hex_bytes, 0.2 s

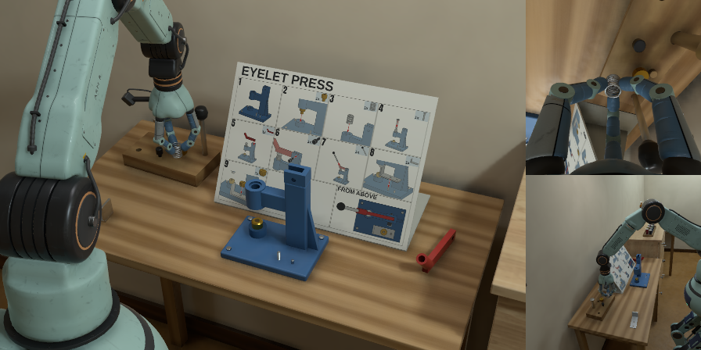R -223 881 1336, 0 100 1, 56 -1 83, 18, tips 0 -17 146, 15 8 146, -15 8 146. Base. Camera 1748, -2 59 81, 100 4 0

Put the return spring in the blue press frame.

6C478268D85781E77DF9D800800800800800800800800800800800800
